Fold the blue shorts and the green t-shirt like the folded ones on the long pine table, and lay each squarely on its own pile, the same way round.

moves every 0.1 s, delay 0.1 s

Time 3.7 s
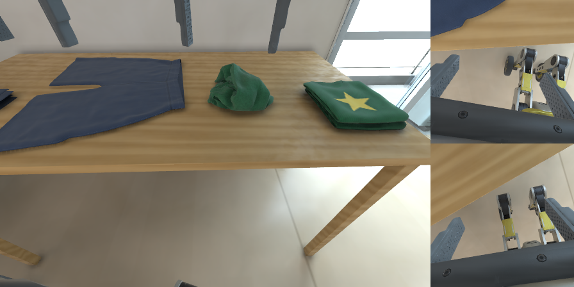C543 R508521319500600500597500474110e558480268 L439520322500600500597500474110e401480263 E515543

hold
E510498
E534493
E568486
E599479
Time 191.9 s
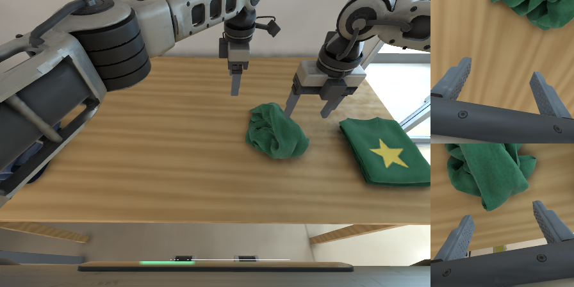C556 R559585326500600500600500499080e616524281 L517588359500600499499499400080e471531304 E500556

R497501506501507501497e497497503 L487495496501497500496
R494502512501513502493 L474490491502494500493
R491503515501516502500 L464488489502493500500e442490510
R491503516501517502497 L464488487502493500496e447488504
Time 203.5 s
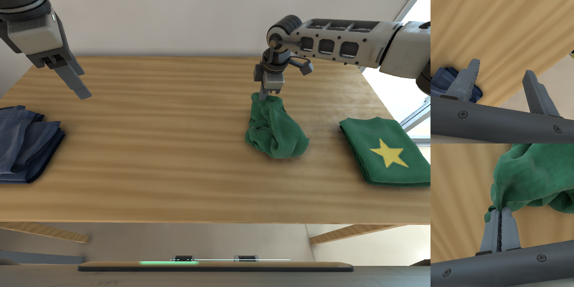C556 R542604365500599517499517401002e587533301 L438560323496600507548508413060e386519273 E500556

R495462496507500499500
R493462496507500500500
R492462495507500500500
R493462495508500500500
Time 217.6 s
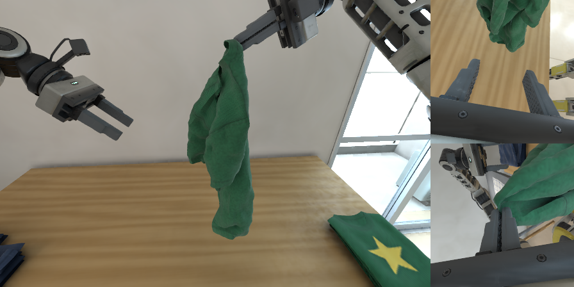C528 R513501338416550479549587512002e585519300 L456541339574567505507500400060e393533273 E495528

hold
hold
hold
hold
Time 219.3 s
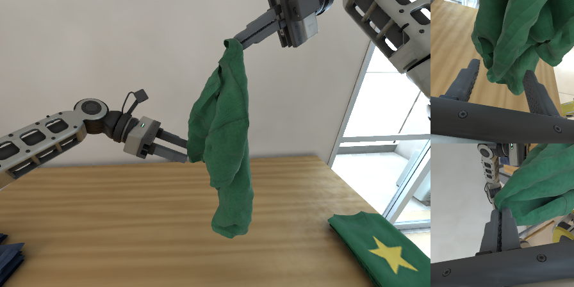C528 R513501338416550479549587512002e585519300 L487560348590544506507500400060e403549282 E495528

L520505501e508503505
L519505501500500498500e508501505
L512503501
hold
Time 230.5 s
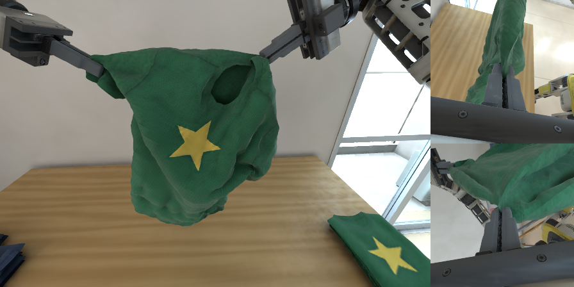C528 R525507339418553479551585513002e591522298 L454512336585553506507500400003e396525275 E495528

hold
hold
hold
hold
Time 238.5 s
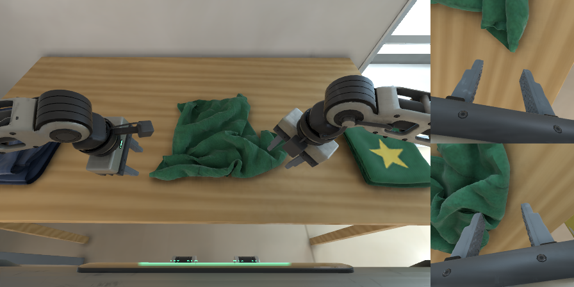C556 R545603307485598512564519426050e620547271 L455604304507598517498517402051e384543269 E500556

R515495504491512492500 L522493502489499504500
R515495503492512492500 L520493501490499504500
R509496502495507495500 L512495500
hold
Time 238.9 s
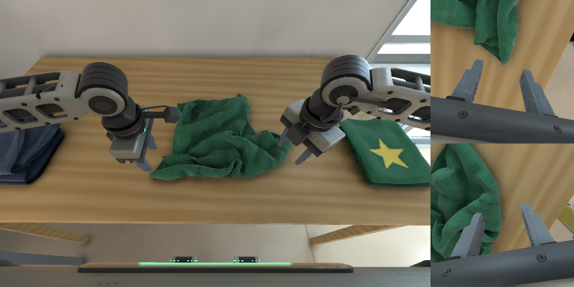C556 R552600308498600501551502414050e617546275 L464601304501600501499501400051e395545282 E500556

R500500500500500499500 L500500500500500500500
R500500500
hold
R499501500500500500496 L503501500500500500494
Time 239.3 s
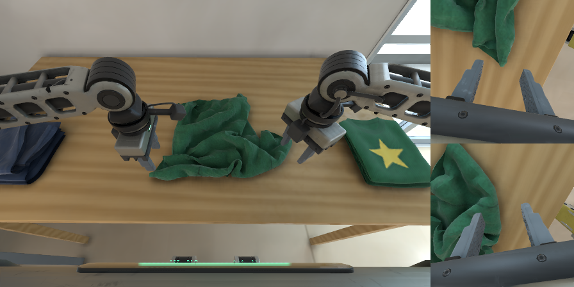C556 R553600309500600500549499413050e617546276 L466600305500600500499500400051e396545284 E500556

R495509502500502500500 L520508500
R490517504500504500497 L538516500500500500494
R488521505500505500500 L547520500
R488520505500505500497 L547520499500500500495
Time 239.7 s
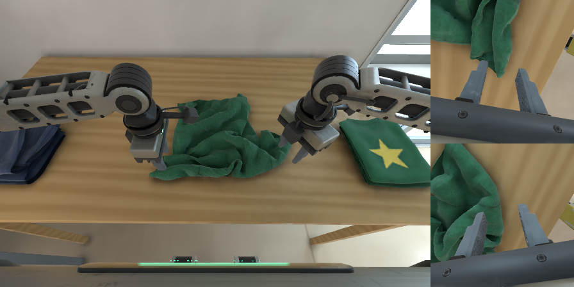C556 R551604310500600500547499412043e615548278 L474604305500600500499500400039e403549289 E500556

R490520504501504501500 L538520499
R493521502500504500500 L527520500
R496521501500503500500 L514521500
R498521500 L505521500
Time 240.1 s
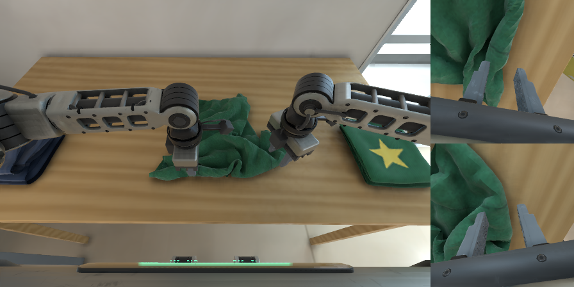C556 R546612311500600500541500409040e611553280 L490612304499600500499500400034e418556295 E500556

R500521500 L500522500
R500522500 L500521500
R500522500 L500522500
R500521500 L500520500
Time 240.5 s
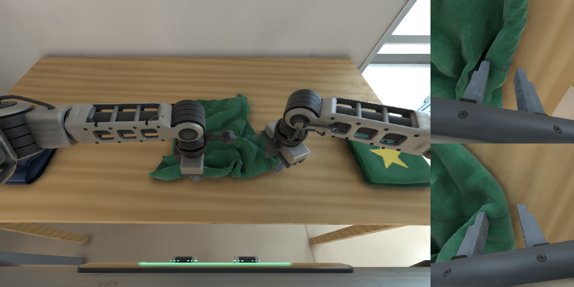C556 R546622311500600500540500408040e610557279 L491622304500600500499500400034e420560294 E500556

R500513500 L500513500
hold
hold
hold
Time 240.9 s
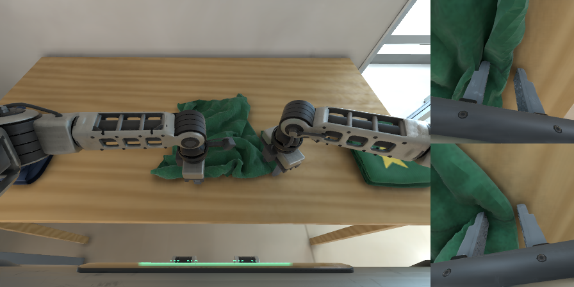C556 R546627312500600500540500408040e609559279 L491627305500600500499500400034e421562293 E500556

hold
hold
R501501500500500500493 L500502499499500500494
hold
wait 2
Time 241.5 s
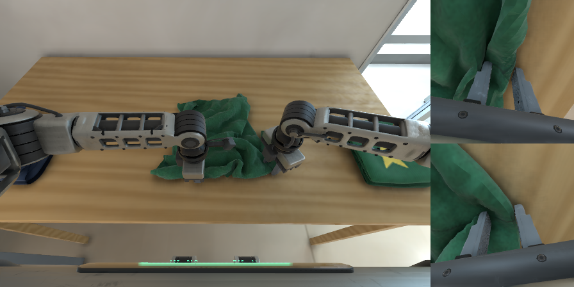C556 R546627312500600501540501408033e609559279 L491627305500600500499500400028e421562293 E500556

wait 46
R501501499499500500493 L499502499499500500494
hold
hold
hold
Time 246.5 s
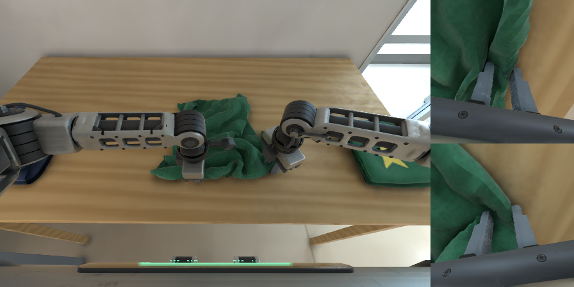C556 R546627311499600501540501408027e609559278 L491627305500600500499500400023e420562293 E500556

R501501500499500499493 L500502499499500500494
Le500498501
hold
hold
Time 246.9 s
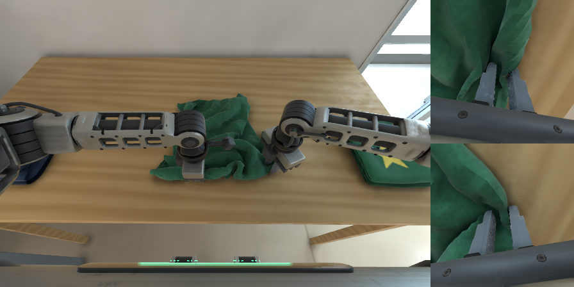C556 R546627312500600500540500408020e609559279 L491627305500600500499500400017e421562293 E500556

hold
R500501499500501500493 L500502499500500500494
hold
L500502498499500500500
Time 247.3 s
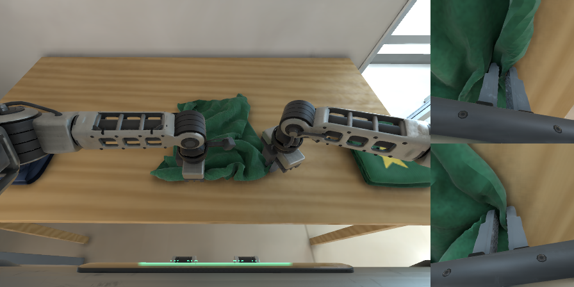C556 R546627311500600500540500408013e609559279 L491627305500600501499501400011e421562293 E500556

hold
R501501500499500500495 L499502499499500500497
L499502499499500500497
L499502499499500500497
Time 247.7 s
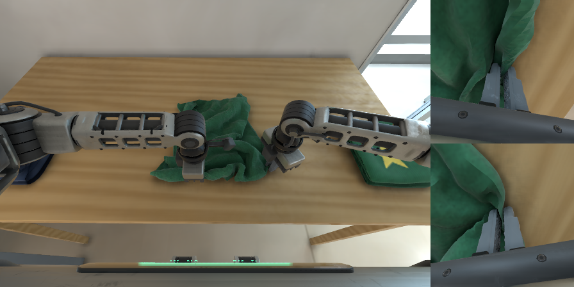C556 R546627311500600500540500408007e609559279 L491627305500600501499501400007e420562293 E500556

hold
R501502500500500499495
hold
hold
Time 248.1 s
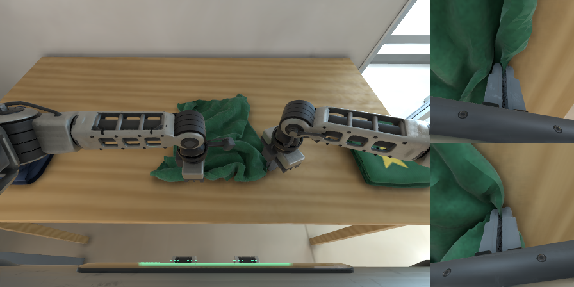C556 R546627312500600500540500408003e609559279 L491627305500600500498500400003e420562293 E500556

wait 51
R500482502504505501500 L494483505503500500500
R500462505507510502500 L489463511507500500500
R499451507509511503500 L487452515510499500500
R498452507509511503500 L487452514510500500500
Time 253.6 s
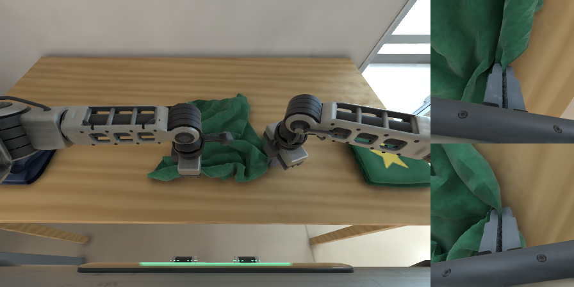C556 R546619312499600505533506406003e611556278 L489619307500600505498505400003e417558294 E500556

R498453508509510503500 L487453515509500500500
R499453509508509502500 L487453516509500500500
R498453511508507501500 L488453516508500500500e489473502
R497453512508506501500e499481510 L488454517508500500500e491472501
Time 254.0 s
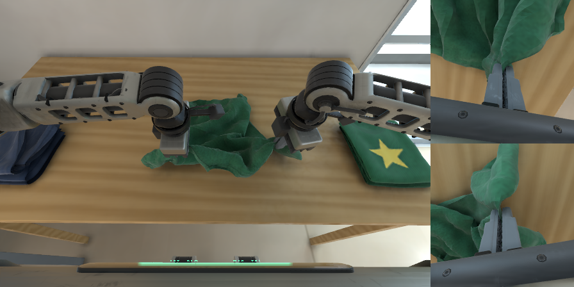C556 R545599316497598519519519404003e614550278 L483599313501598519499519402003e411548295 E500556

R497454513508505501500 L488454517507500501500
R497454514508505500500 L488454517507500501500
R496454514508505500500 L489454517508500500500
R496453515507505501500 L489454518508500500500
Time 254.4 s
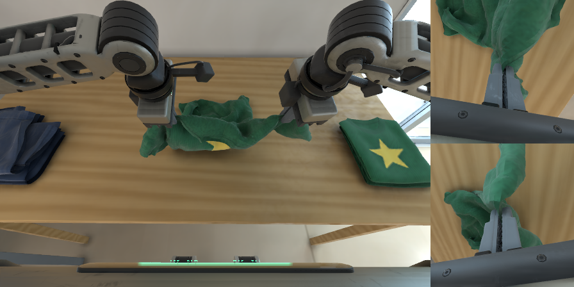C556 R544579321498595530511531405003e613542283 L478579320500595530499530405003e407537295 E500556

R496453516507505501500 L490453518508500500500
R497453516508505501500e491473511 L491453518508500500500
R497454516508505501500e493466509 L491453518508500500500
R497453515508505500500e495461505 L492453517508500500500
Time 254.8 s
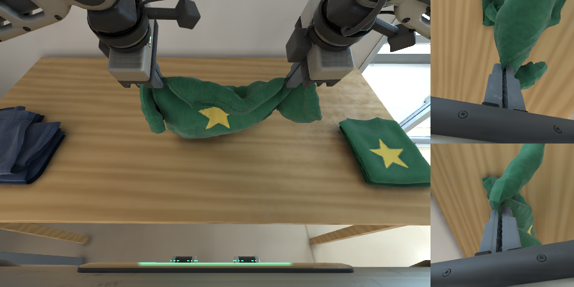C556 R542559328499591541503541409003e609533288 L474559328501591541499541409003e405527294 E500556

R497453515508503500500e494464503 L494453517507499500500e499472497
R498452516507501500500e494464500 L494452517506499500500e500469496
R498452516507500500500e493469500 L495452516507500500500e502471496
R498452516507500500500e493469498 L496452516507500500500
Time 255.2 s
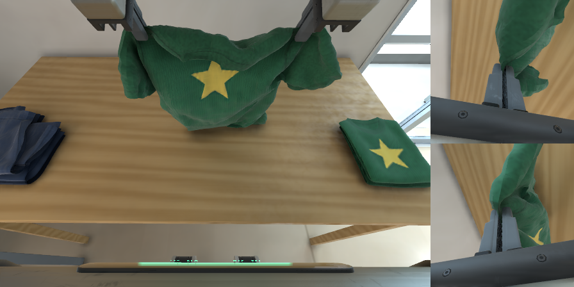C556 R541539334501586550499550414003e606517289 L471539335501586550499550414003e405516292 E500556

R498452516507500500500e491469497 L496452516507500500500
R498451517507500500500e489473498 L496452516507500500500e505472494
R498451517507500500500e487477500 L496451516507500500500e506471493
R498452516507500500500 L495451516507500500500e508475495
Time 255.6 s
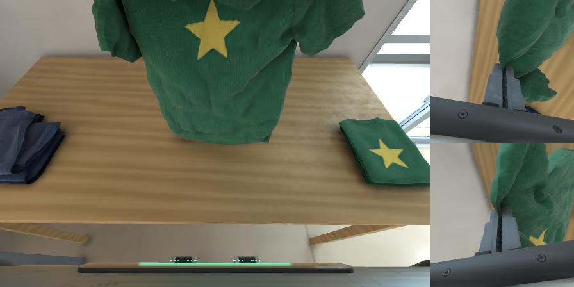C556 R540518341501581558499558419003e602504289 L469518342501581558499558419003e407505291 E500556

R498452516507500500500 L496452516507500500500
R498455515507500500500 L496455515506500500500
R499471510 L497472509504500500500
L499490503
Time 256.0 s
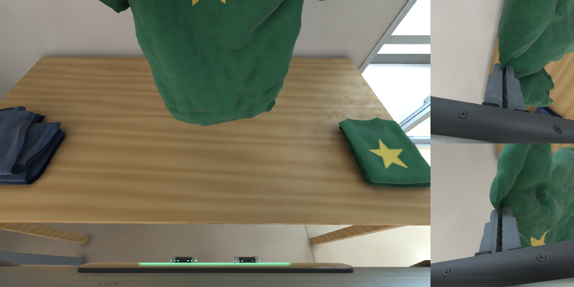C556 R540498348501575566499566425003e596495289 L468498349501576566499566424003e411496290 E500556

R500500501
hold
hold
hold
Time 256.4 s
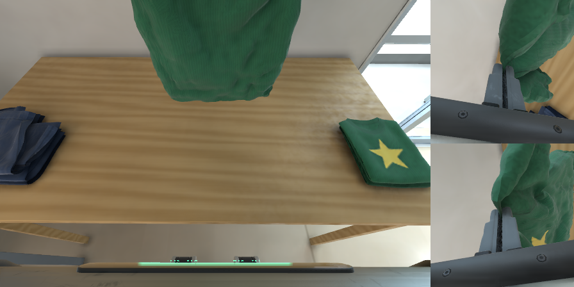C556 R539495349501574567499567426003e595494289 L467495349501575567499567425003e412495289 E500556

hold
hold
hold
E500496
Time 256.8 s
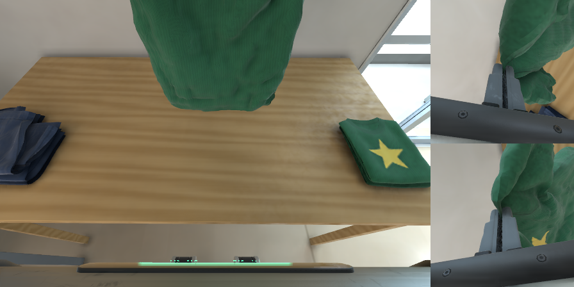C556 R539495349501574567499567426003e595494289 L467496349501574567499567426003e412495289 E500556

E500476
E500446
E500416
E500400
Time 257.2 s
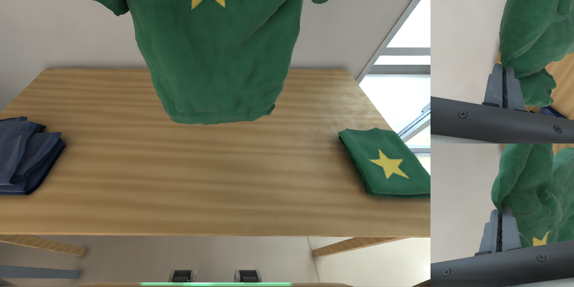C551 R539497348501574567499567426003e595496288 L467497348501574567499567426003e412497288 E500551

E500406
E500433
hold
hold
